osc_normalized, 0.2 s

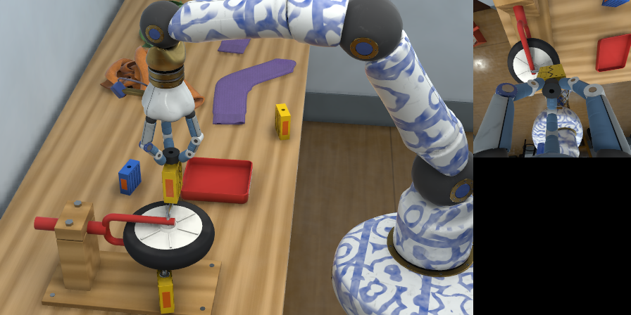R 532 68 282, 0 -1 -100, -51 -86 1, 27, tips 0 -22 146, 18 11 147, -18 10 147. Base. Camera 117 1136 1091, 22 -78 -58, -96 -27 0

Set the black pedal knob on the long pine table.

[0.000, 0.000, 0.005, 0.003, -0.002, 0.643, 0.83, 0.000, 0.007, 0.000, -0.018, -0.007, -0.006, 0.007, 0.000, -0.006, 0.000, 0.000, 0.000]
